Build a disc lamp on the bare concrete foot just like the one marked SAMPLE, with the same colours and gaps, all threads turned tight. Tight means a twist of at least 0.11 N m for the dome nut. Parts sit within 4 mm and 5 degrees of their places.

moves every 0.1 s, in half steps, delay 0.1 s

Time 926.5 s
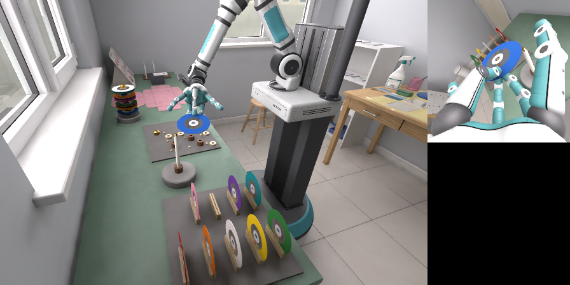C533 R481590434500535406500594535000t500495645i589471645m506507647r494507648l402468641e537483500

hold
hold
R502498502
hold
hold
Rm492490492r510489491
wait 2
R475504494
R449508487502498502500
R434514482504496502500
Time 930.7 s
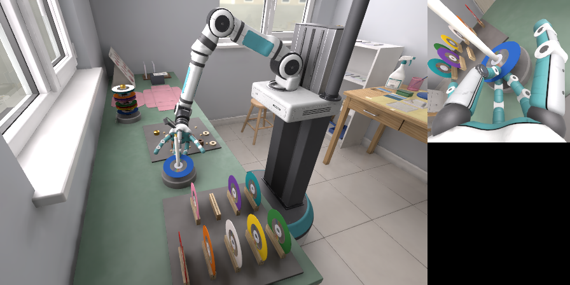C533 R464635429502539408498592539004t500494645i589471645m507509648r493509648l402468641e505517493

R501474556502500502500t500495500i502499499m502503500r498504500l500500501
R498466568508500503500t500490500i512496493m504505499r496506499l493497495
R497476558519498506500t500487501i513496492m505507500r495507500l489497492
R495492537531498511500t500487501i513496492m506509499r494508499l492497494
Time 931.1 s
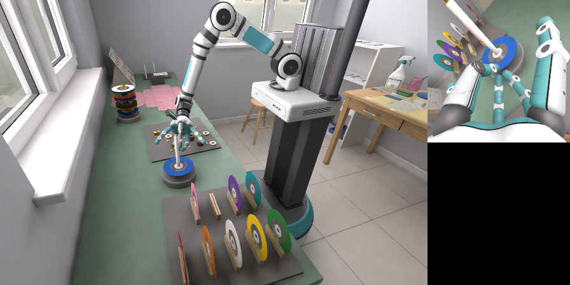C533 R464630441501542409496590542014t500486645i595469642m510513647r491513647l399467639e507512500

R494504523537498513500t500488501i512496491m506510500r493509500
R493506517537496513500t500489501i510497492m507510500r493509500l496499496
R493506517537496513500t500489500i508497494m507510500r493510500l495499496
R493506517537496511500m505506500l494498495
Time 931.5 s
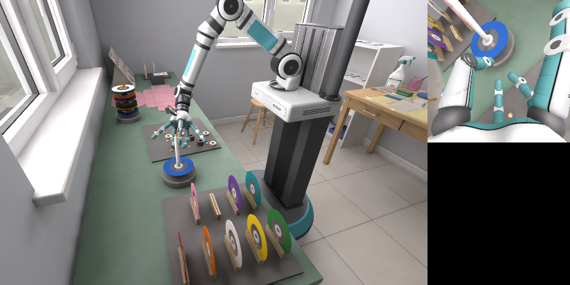C533 R462631446498564423487576564042t500471647i609465632m517524646r483523647l392465634e513503499

R495508516537496511500r497504500
R495508516539496511500
R493506517539494511500
R493506517539494509500
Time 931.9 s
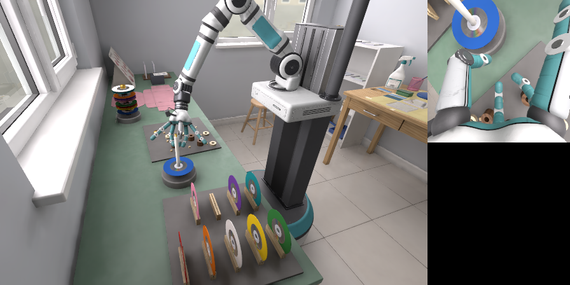C533 R461634450495583444480554582054t500465646i612463629m521528646r480528647l389464630e519497495

R493508517537494509500
R493508517537494507500
R493508517539494507500
R493508515539492507500
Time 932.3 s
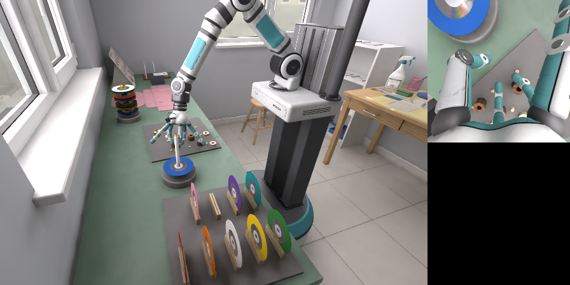C533 R459636454492595468474529592054t500465646i612463629m521528646r479528647l389464631e523495491

R493508515539492505500
R493508517539492505500
R494510519539494505500
R493510517538494503500
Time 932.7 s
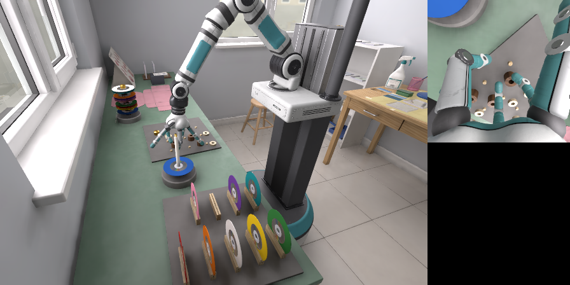C533 R457638458489599495467501594054t500465646i612463629m521528646r479528647l389464631e523496484

R495510516536494501500
R495506514532494501500
R497506512526494502500
R497504510520496502500
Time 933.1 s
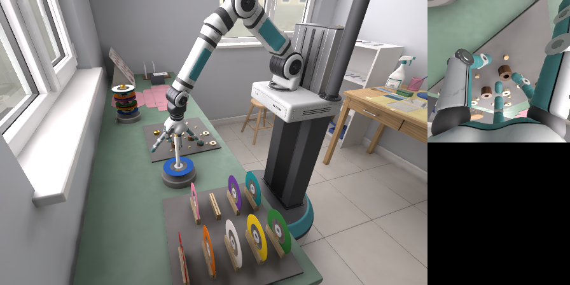C533 R455641461488597519463478590054t500465646i612463629m521528646r479528647l389464631e522500478

R499502510514498501500
R501500506510498499500
R500500504
hold
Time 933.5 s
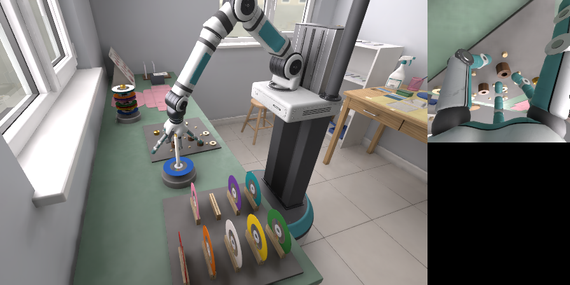C533 R455641463488595528461469587054t500465646i612463629m521528646r479528647l389464631e521502475

hold
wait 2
Rt500510500i501500498m505508500r495507500l495499495
Rt500510502
Rt500510501i500500499m506508500r495508500
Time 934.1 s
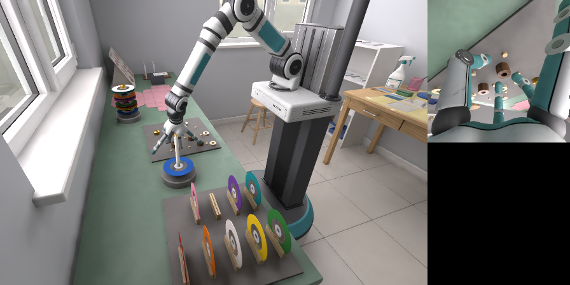C533 R455641463488595528461469587055t500468646i612463629m522530646r478529647l388464630e521503475

Rt500510500i499500500r496505500l496498495
Rt500511499l496498495
Rt500512498l496498495
Rt500514496
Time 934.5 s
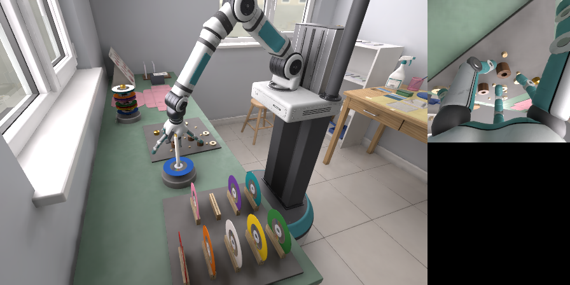C533 R455641463488595528461469587058t500482647i610464631m527537646r473537647l386463628e521503475

Rt500515494
Rl495499495
hold
Rt500502499
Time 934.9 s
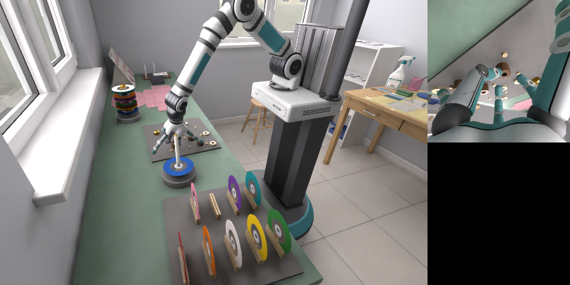C533 R455641463488595528461469587047t500499642i609464631m528538646r472538647l385462627e521503475

Rl499500499
R502502502i502500499l499499498
R502516502t500500501
R502530504i502499499l498499498
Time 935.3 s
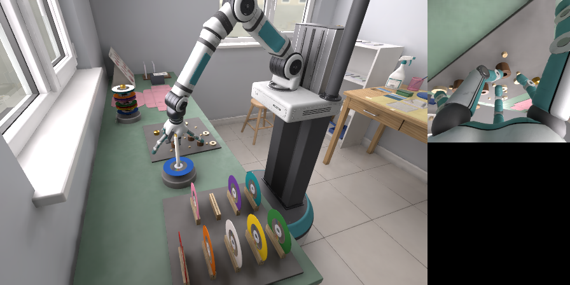C533 R455642463488595528461469587047t500501641i610464630m528538646r472538647l382462624e521503475

R502532504l498500498
R504528504
R502516504500500502500
Ri500500499l498499498
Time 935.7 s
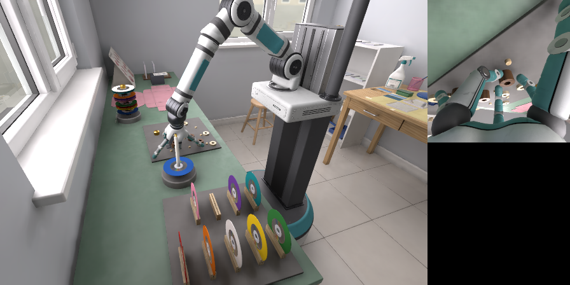C533 R455648463488595528462469587047t500501642i612463629m528538646r472538647l383462624e518507473

R502498502
Ri500501500l498499498
Rt500503498i501500500m498498501r502497501l500500499
Ri501500499
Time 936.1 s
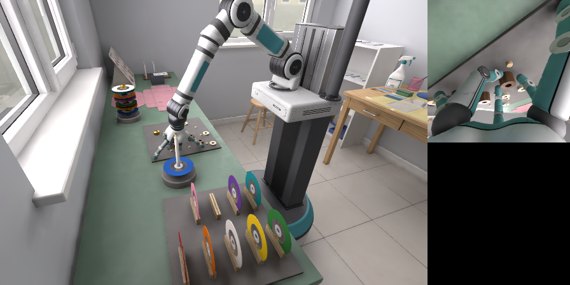C533 R455649463487595529462469587047t500501642i611464630m528538646r472538647l381461622e518507473

Rt500502498m498497500r503497500l498500498
Rm497496500r503496500l498499498
Rm497496500r503496500l498499498
Rr503496500l498499498
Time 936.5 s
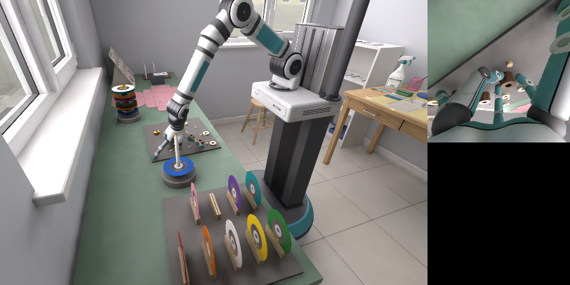C533 R455649463487595529462469587043t500503639i611464630m525535647r475534647l382462624e518507473

Rm497496500r503496499
Rm497496499r504495499l499500499
Rm496496499r504495498l501500501
Rm495496499r505496498
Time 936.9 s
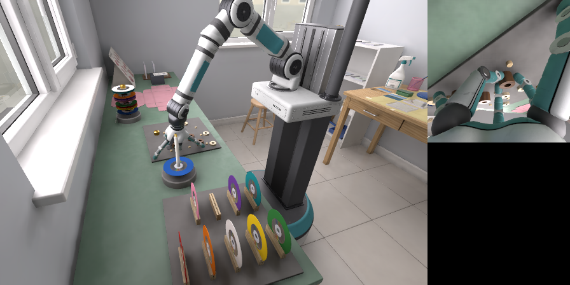C533 R455649463487595529462468587037t500503639i610464630m523531647r477530647l381461622e518507473

Rm494497499r506497498
Rt500499501m493497499r507498499
Rt500498502m492497498r507499499l501501501
Rt500497502r506500500
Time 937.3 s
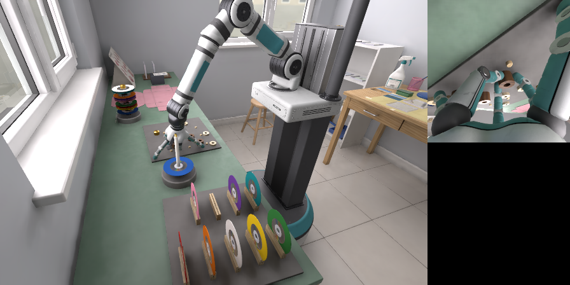C533 R455649463487595529462468587034t500503640i610464630m523529647r478527646l382461623e518507473

hold
Rt500502498l502501502
R500500504
Rm493498498r507499499l502500502
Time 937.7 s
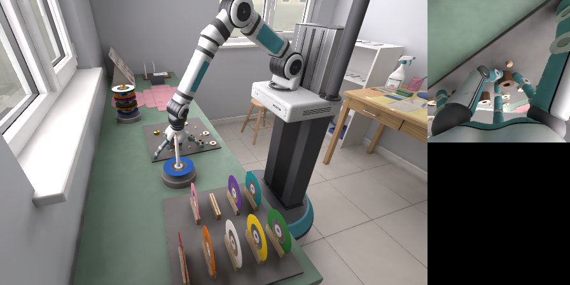C533 R455649463487595529462468587032t500501641i610464630m522529647r478528647l384463626e518507473

hold
Rt500501500m493499499l501500501
Rt500501501r507498499
R502498502
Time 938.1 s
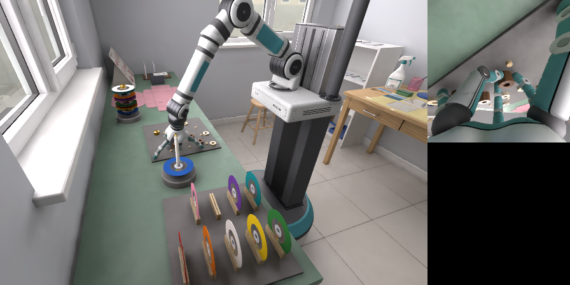C533 R455649464487595529462468587033t500502640i610464630m522529647r478528647l386463627e518507473

R502496502
R502478502
R500446500
R503418494498492498500
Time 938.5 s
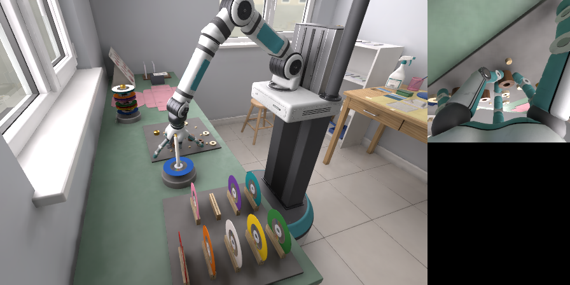C533 R456646464487595529462468587034t500502641i610464630m522529647r478527648l386463628e519506473

R509404483498480496500
R512406473498472496500
R513414465498466496500
R515424463495462494500
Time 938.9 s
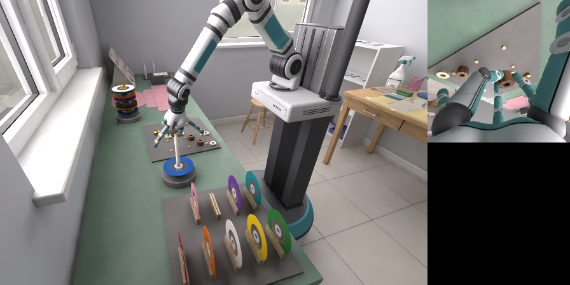C533 R457627459484596525448471580034t500502641i610464630m522529647r478527648l386463628e528495477

R515426463495462494500
R517426462498462496500
R517426462498462498500
R515428463496462498500
